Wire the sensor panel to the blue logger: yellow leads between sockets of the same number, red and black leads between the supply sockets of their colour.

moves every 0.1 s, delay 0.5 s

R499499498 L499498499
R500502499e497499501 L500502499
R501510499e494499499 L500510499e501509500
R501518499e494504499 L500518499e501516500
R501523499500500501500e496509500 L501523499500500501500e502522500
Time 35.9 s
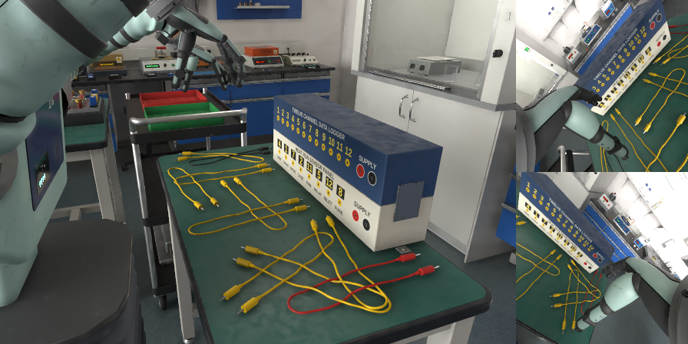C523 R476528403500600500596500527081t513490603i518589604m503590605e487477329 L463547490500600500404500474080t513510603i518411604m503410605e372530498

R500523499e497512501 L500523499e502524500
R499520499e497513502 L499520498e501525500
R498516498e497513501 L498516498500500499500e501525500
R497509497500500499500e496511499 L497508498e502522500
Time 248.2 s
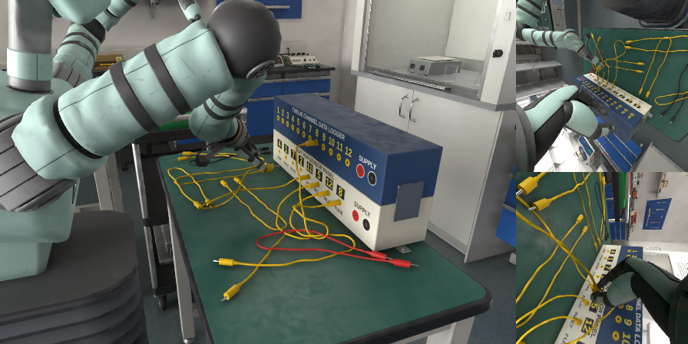C523 R498583450565576507490499600001t512530604i513550606m505538553e492508365 L462516524551571549468463587008t512475604i513446605m506463563e375513532

R535507498
R528509503
R521509504
R514506504501500500500t502515495i502486495
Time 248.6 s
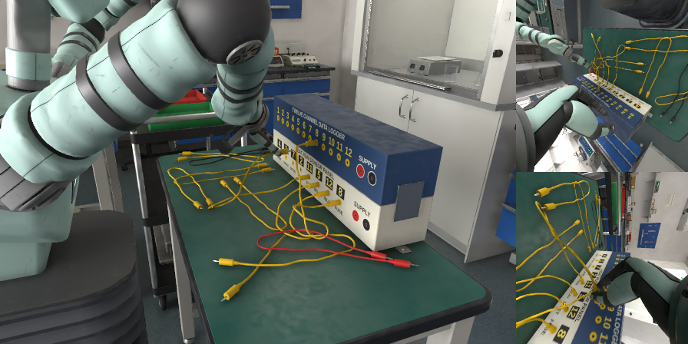C523 R508572441561577521471497596001t512531605i513550606m505538553e488502346 L462516523551571549468463587008t512475604i513446605m506463563e375513532

R509503502t502510497i502491497
R505501500t502509498i501492498
Rt502509497
R499499499m500500501
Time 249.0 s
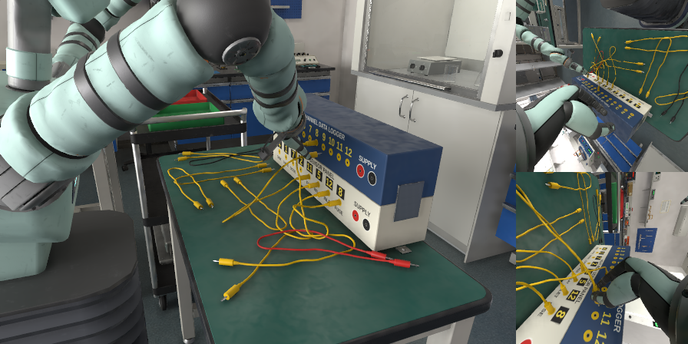C523 R523574440559577525467496594001t512530604i513550606m505538553e488503347 L462516524551571549468463587008t512475604i513446605m506463563e375513532

hold
hold
R501499500499497501500
R504499500499493503500
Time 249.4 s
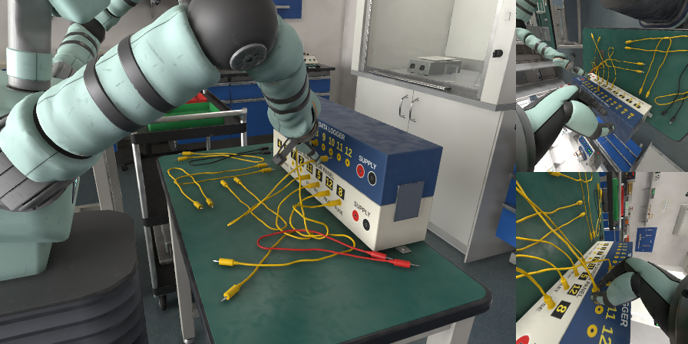C523 R528577441559576525466495594002t512530605i513550606m505538553e490505350 L462516524551571549468463587008t512475604i513446605m506463563e375513532

R507497500499492504500
R508496500499492504500
R507497500499494502500e498499515
R506498501e503505506
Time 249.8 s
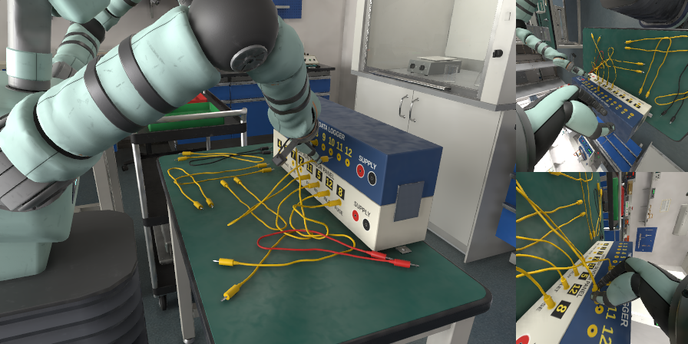C523 R528577442559576525467495594001t513530604i513551606m505538553e490505350 L462516524551571549468463587008t512475604i513446605m506463563e375513532

R505499500e503505503
R503499499e503505503
Re502503502
Rt500509497i502490496
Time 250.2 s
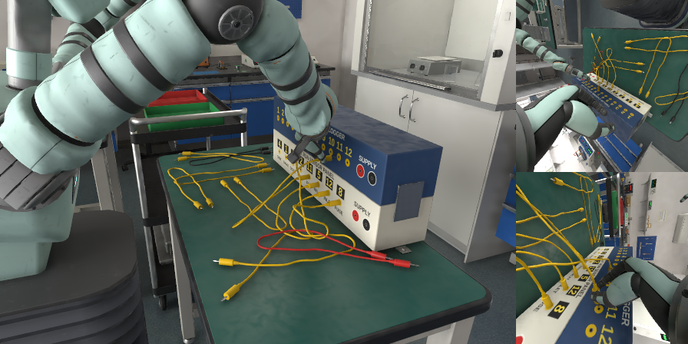C523 R531577442552580530456494590001t513530604i513551606m505538553e486499360 L462516524551571549468463587008t512475604i513446605m506463563e375513532

Rt500510497i502488496
Rt500512496i502487495
Rt500508497i501491497m500500499
R501499500t501511496i502489496
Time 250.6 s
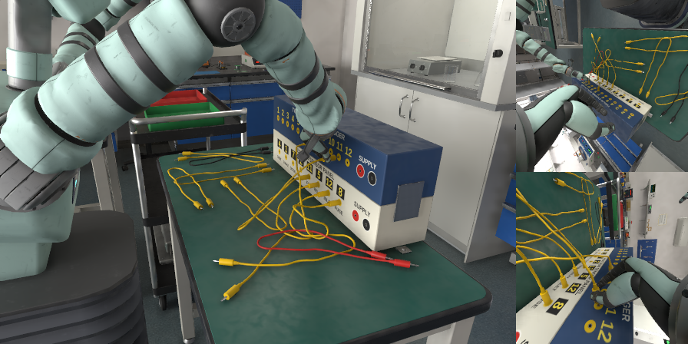C523 R533577443551580531454494589001t513531604i513551606m505538553e487500361 L462516523551571549468463587008t512475604i513446605m506463563e375514532

R502499500t501513496i502487496
R504499500t501514495i503486495e504506501
R505499500t500516494i502484494e504506501
R505499500t501517494i503482493e504506502
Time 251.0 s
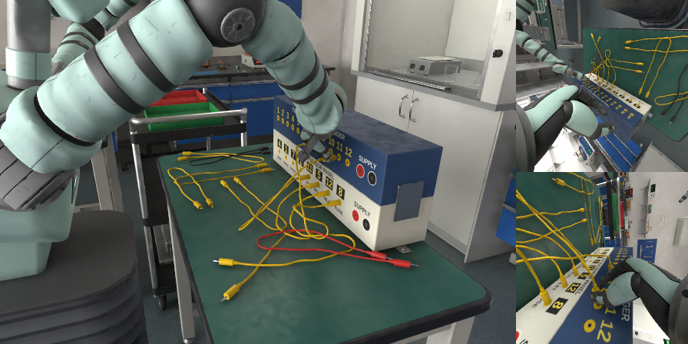C523 R533576443551580531454495589001t513530604i513550606m505538553e487500361 L462516524551571549468463587008t512475604i513446605m506463563e375513532

R505499500t500517494e504506502
R505500500e503505502
Rt499516494e502504503
hold
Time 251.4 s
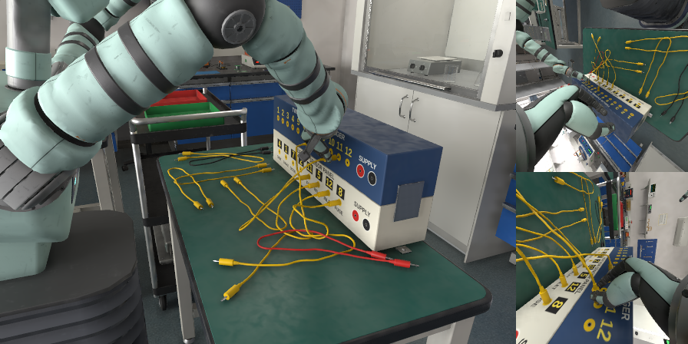C523 R534577443551580531454495589001t513531604i513551606m505538553e487501361 L462516524551571549468463587008t512475604i513446605m506463563e375513532

hold
hold
R500499499500500500500t499508497i499491497
R497498499t499500500i499500500
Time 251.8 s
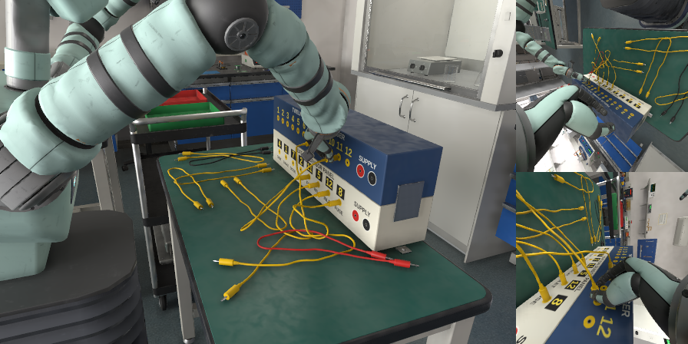C523 R535577443551580531454494589000t514531604i516551606m505538552e488502361 L462516523551571549468463587008t512475604i513446605m506463563e375513532

Rt500499500i500501500
Rt500499500i501502500
Rt500498500i501502500
Rt500498500i501502500
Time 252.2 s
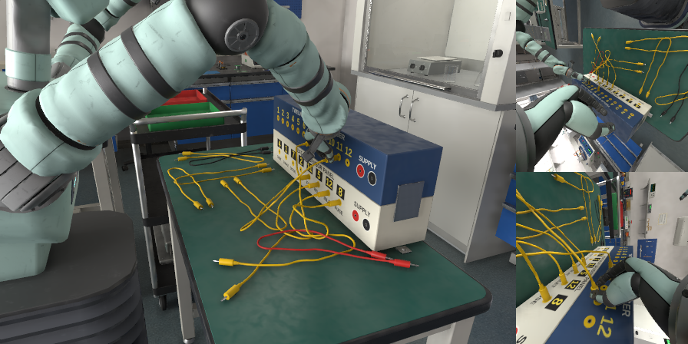C523 R535577443551580531454494589000t515531604i516551606m505538552e488502361 L462516523551571549468463587008t512475604i513446605m506463563e375514532

R497499498501504499500t499493500i499504500m500499504
R495500499501508497500t499494499i498503499m500500505
R494501499501511496500i497502499m500500505
R493501499502513496500t499499500m500500505
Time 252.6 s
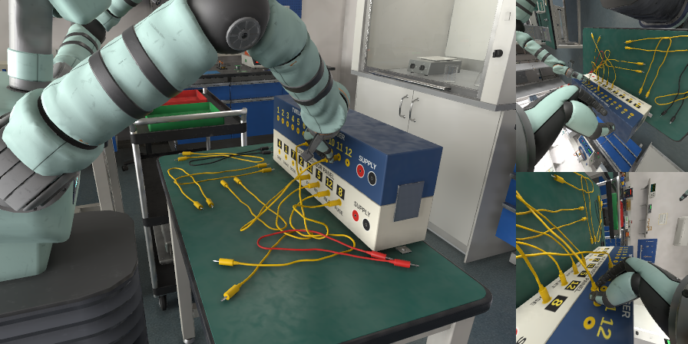C523 R535577443551580531454495589004t514529605i516553606m505538552e488502361 L462516524551571549468463587008t512475604i513446605m506463563e375514532

R494500498502512496500m500500504
R495499498501510496500m500499503
Rm500500502
hold
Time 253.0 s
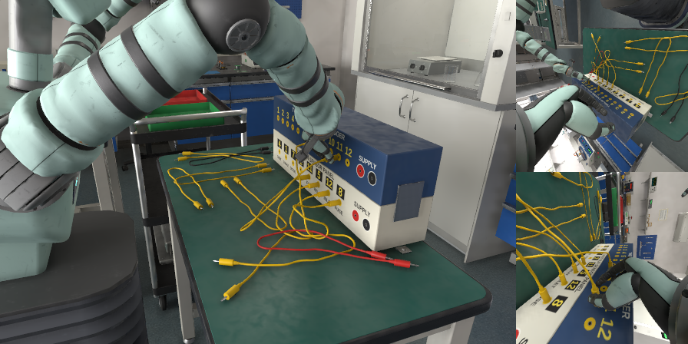C523 R534577443554579528460495591010t514524605i515556606m505537556e488502359 L462516524551571549468463587008t512475604i513446605m506463563e375514532

Rm500500501
hold
R499499498501501500500t500503500i500498500
Rt500505500i500496500
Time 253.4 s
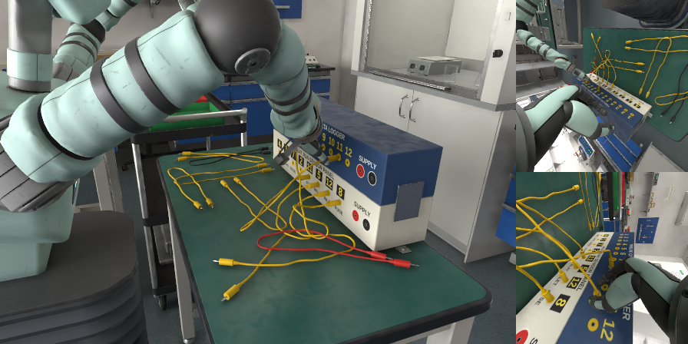C523 R532577443563575519476495597012t513523605i513557605m505537561e491507353 L462516523551571549468463587008t512475604i513446605m506463563e375514532

R499498499500500500500t500505500i500496500
Rt500505500i500495500
R499499499t500505500i500495500
Rt500505500i500495500
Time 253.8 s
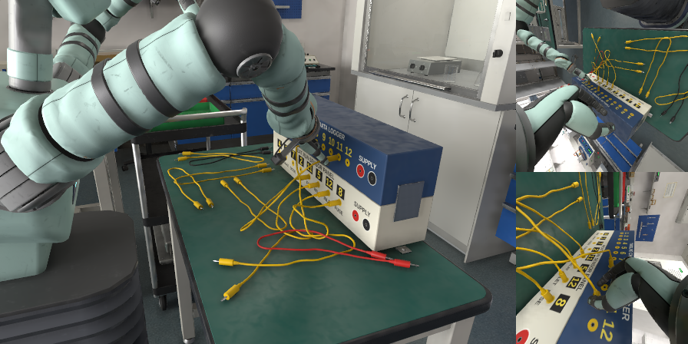C523 R532577443564575519477495597011t513523605i513557605m505536562e491507352 L462516524551571549468463587008t512475604i513446605m506463563e375514532

Rt499505500i500495500
Rt500500499i501495500
Rt500501499
Rt500507498i501494498
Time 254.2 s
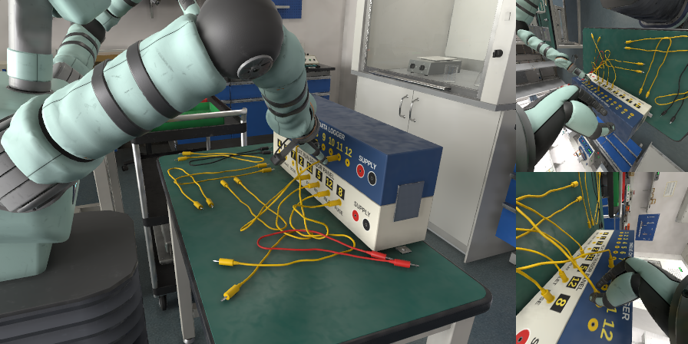C523 R532577443564575518478495597003t513529605i513552605m505536562e491507352 L462516524551571549468463587008t512475604i513446605m506463563e375514532

Rt501511497i501491496m500500498
Rt501514496i502489495m500500497
hold
Ri502489496m500500497
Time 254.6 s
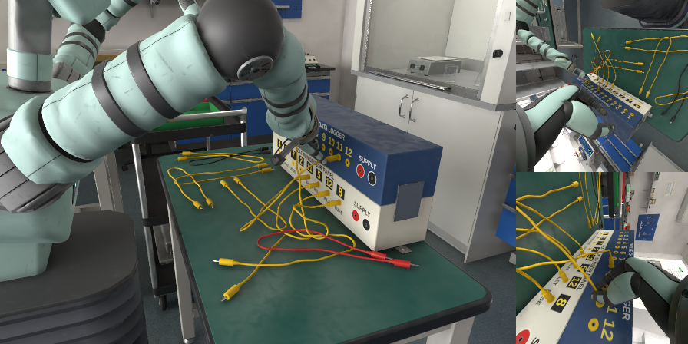C523 R532577443564575518478495597000t513531605i514548606m505536562e491507352 L462516524551571549468463587008t512475604i513446605m506463563e375514532

hold
Rm500500497
hold
hold
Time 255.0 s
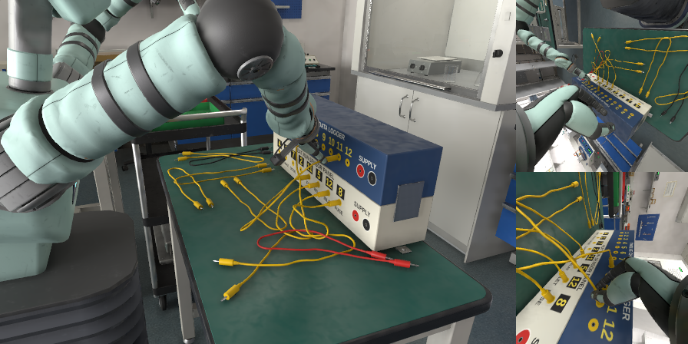C523 R532578443564575518478495597000t513533605i514547605m505537560e492507352 L462516524551571549468463587008t512475604i513446605m506463563e375514532

Rm500500498
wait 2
R500498499499500503500m500501498
R501496500498500505500
R503496501
R505497501
R507498501
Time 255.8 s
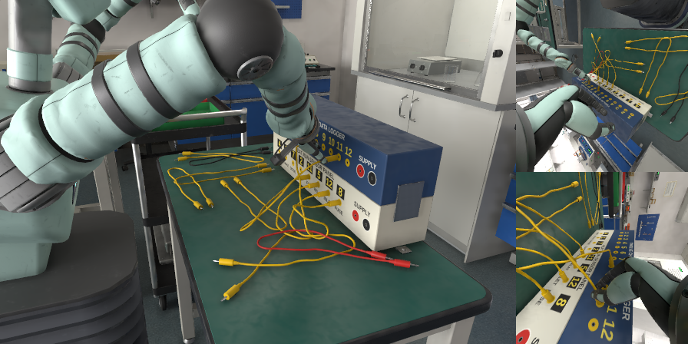C523 R532577443564575518478495597000t513533605i514547606m505537555e491507352 L462516524551571549468463587008t512475604i513446605m506463563e375514532

R509499501
R509500501500500500500
R509500501
R508500501
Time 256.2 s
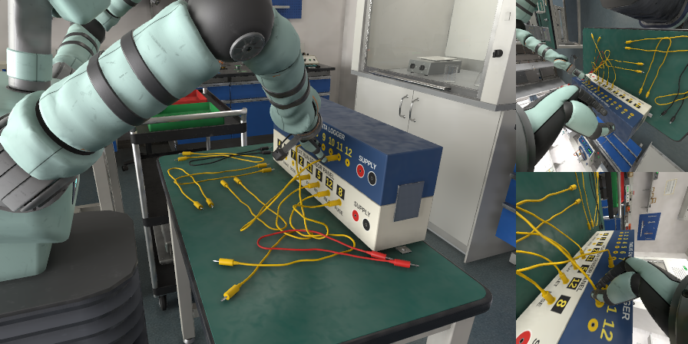C523 R532577443560578517478495597000t514533605i514547606m505538553e489503356 L462516524551571549468463587008t512475604i513446605m506463563e375514532

hold
hold
R503501499
R501501498
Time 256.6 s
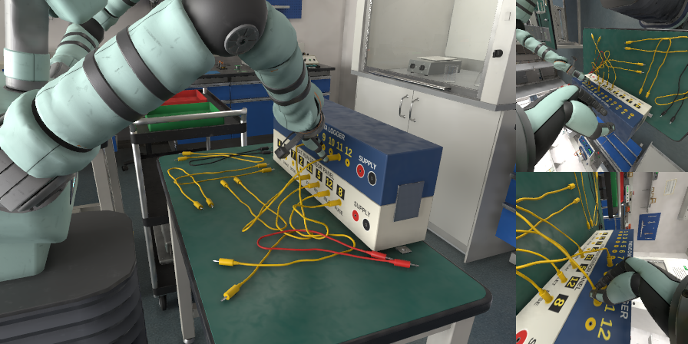C523 R533576444560578517478495597000t515532605i515546605m505538553e488502359 L461516523551571549468463587008t512475604i513446605m506463563e375514532

R499501498
R497500497
R497500497 L499498498
hold
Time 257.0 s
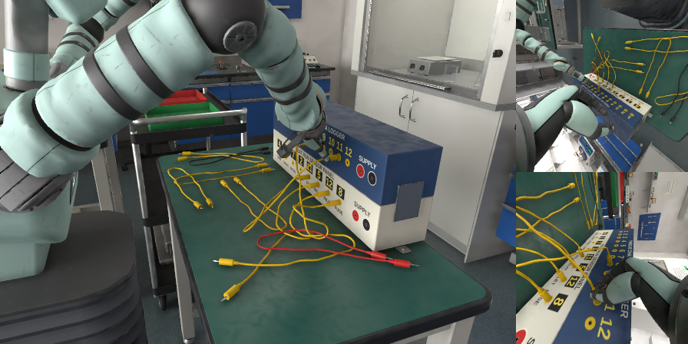C523 R534576444559578518477495597000t516531605i515545605m505538553e488502359 L461516523551571549468463587008t512475604i513446605m506463563e375514532

hold
hold
Rt501508497i501494497m500500502
Rt500499499i499502499m500497504
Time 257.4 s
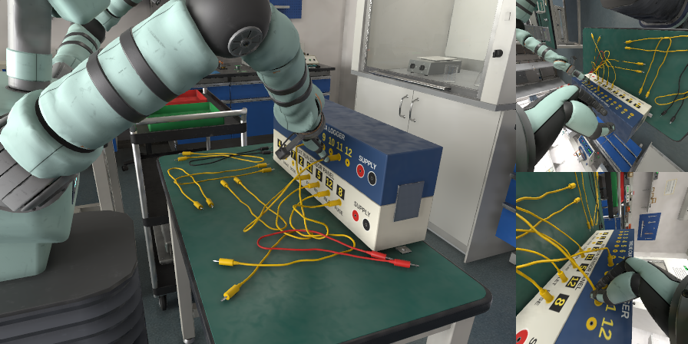C523 R533577444560578517478496597000t514532605i514546605m505538553e489503357 L462516524551571549468463587008t512475604i513446605m506463563e375514532

Rt500493500i499507500m500499508
Rt500492500i499507500
R499498499i499506501
Rt500497500i499503500m500500502
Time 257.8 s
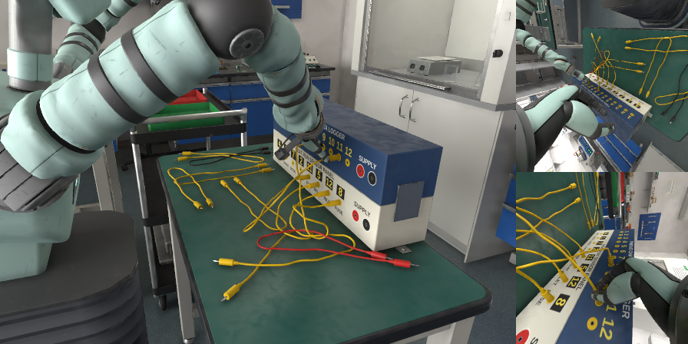C523 R533577444560578517478496597000t513532605i514546605m505538553e489503357 L462516524551571549468463587008t512475604i513446605m506463563e375514532

hold
Rm500500501
hold
hold
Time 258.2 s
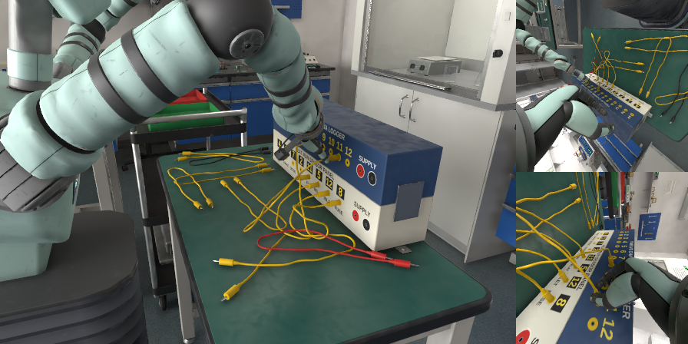C523 R533577443560578517478496597006t513526605i513553605m505536561e489503357 L462516524551571549468463587008t512475604i513446605m506463563e375514532

hold
R499498499i500499500
R497495498
R496491497
R495487494500501501500
R495486489
R501489481499503502500
R508496471498504504500
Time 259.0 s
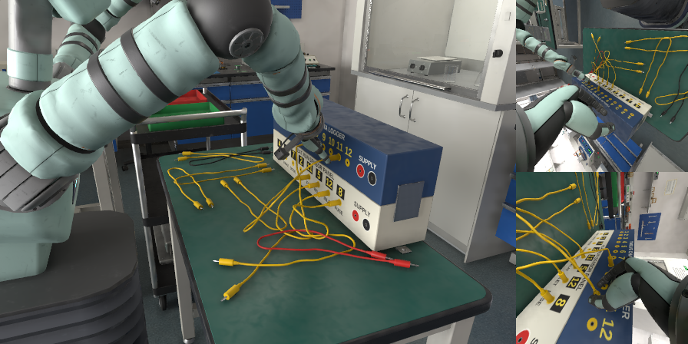C523 R533577444560578517478496597009t513524605i513554605m505536562e489503357 L462516524551571549468463587008t512475604i513446605m506463563e375514532

R515504463498505505500
R521510458497507505500e499498491
R521511458497507505500e504505485
R518511460498506505500e506510479
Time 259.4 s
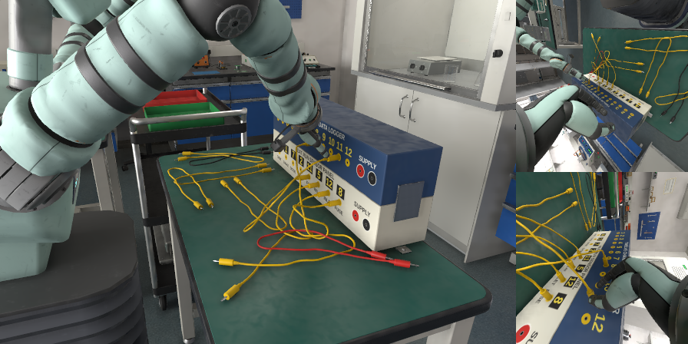C523 R531572440559579516479495598008t513524605i513554605m505536562e485498355 L462516524551571549468463587008t512475604i513446605m506463563e375514532

R518513460498506505500e508515476
R519515459498506505500e508516478
R520518462498506505500e509517484
R522521469498506505500e512520492
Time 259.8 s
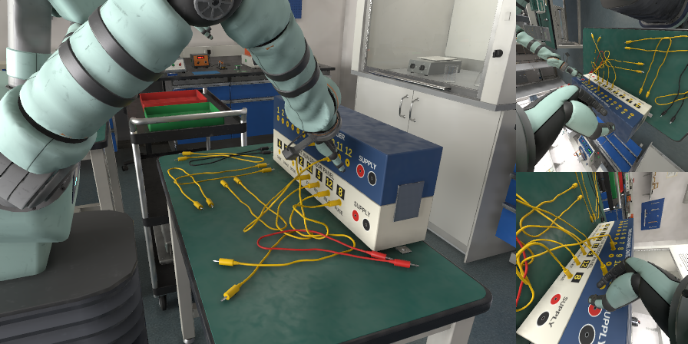C523 R538575424554584509488498599008t513524605i513554605m505536562e482494351 L462516524551571549468463587008t512475604i513446605m506463563e375513532

R524522478498505505500
R525522484499505504500
R523522491499504503500
R520521497499503502500e514526508
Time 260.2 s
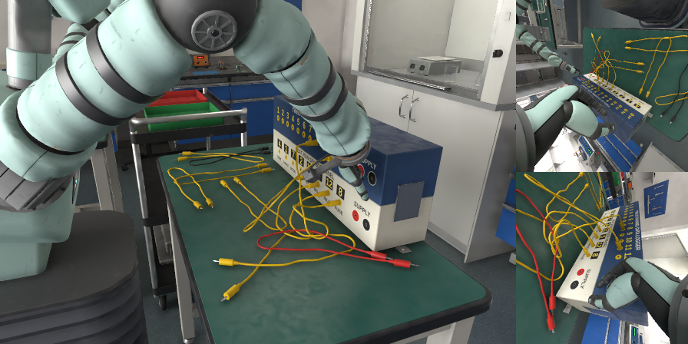C523 R546582406548588502497499600008t513524605i513554605m505536562e485500340 L462516523551571549468463587008t512475604i513446605m506463563e375514532

R516519502500502501500e513526508
R512517505e511523509
R507512507
R504507505
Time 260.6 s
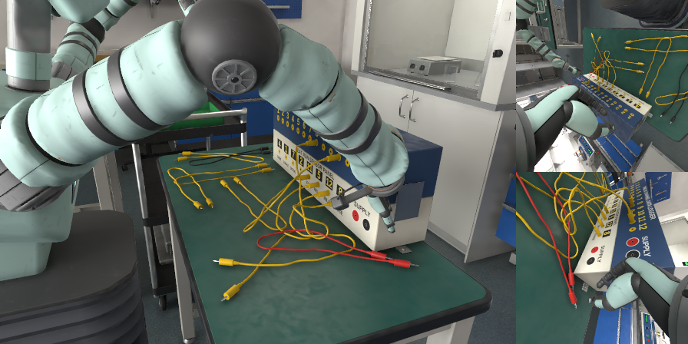C523 R557592396541591497505501600008t513524605i513554605m505536562e490509339 L462516523551571549468463587008t512475604i513446605m506463563e375513532

R502503502
R500500500500500500500
hold
hold
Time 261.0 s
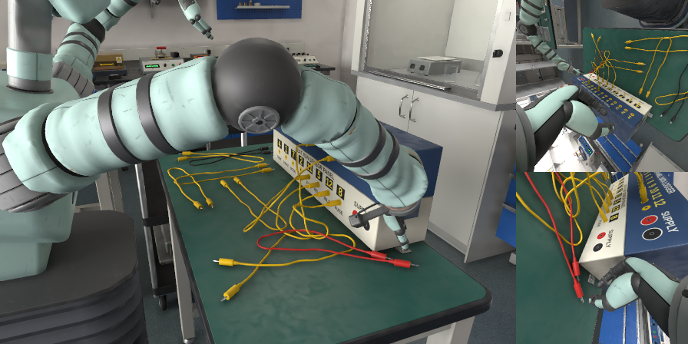C523 R564601398539592495507502600008t513524605i513554605m505536562e496519342 L462516523551571549468463587008t512475604i513446605m506463563e375513532

hold
hold
R499498500
hold
hold
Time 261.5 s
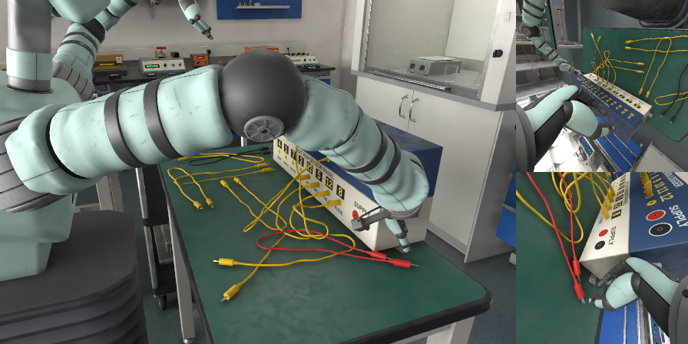C523 R565603399539592495507502600008t513524605i513554605m505536562e497522344 L462516523551571549468463587008t512475604i513446605m506463563e375513532

hold
R499501499500501500500
R499505500
R499511500500502500500
R499514500
R499511500501502500500
R499507500
R499503500
hold
